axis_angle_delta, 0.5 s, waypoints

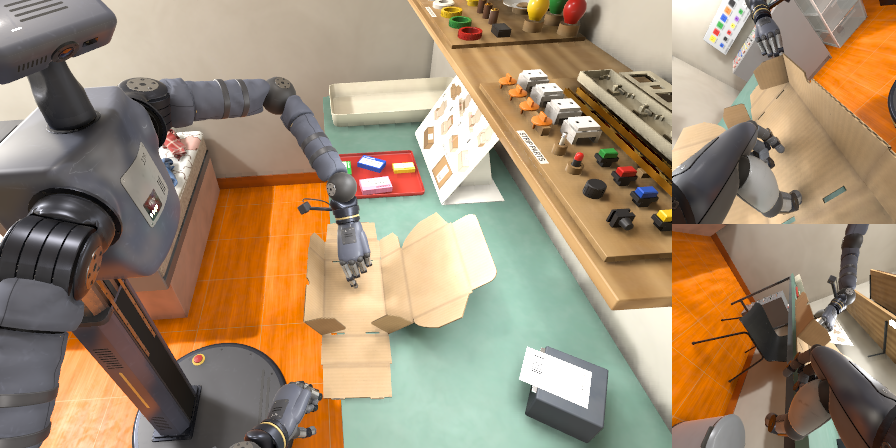R 385 -273 833, 51 19 -84, 5 97 26, 37, tips 15 11 124, 15 82 125, 6 43 75, -10 40 66, -21 39 59. L 501 49 867, 19 -1 -98, 6 100 0, 38, tips 13 -10 124, 14 -82 125, 6 -44 73, -10 -41 65, -22 -39 59. Base. Camera 449 -629 1664, 2 74 -68, 100 -6 -4

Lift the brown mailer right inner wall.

right position: 3.5 -0.1 1.3; rotation: 0.94 -0.30 -0.14 2.2; gripper: 3.7; thumb: 0.0 0.0 0.0; index: 0.0 0.0 0.0; middle: 0.0 0.0 0.0; ring: 0.0 0.0 0.0; little: 0.0 0.0 0.0
left position: -0.3 0.3 -1.6; rotation: 0.24 0.92 -0.30 1.3; gripper: 3.6; thumb: 0.2 -0.2 0.1; index: 0.2 0.1 0.1; middle: 0.0 0.0 0.0; ring: 0.0 0.0 0.0; little: 0.0 0.0 0.0
base: 0.0 0.0 0.0
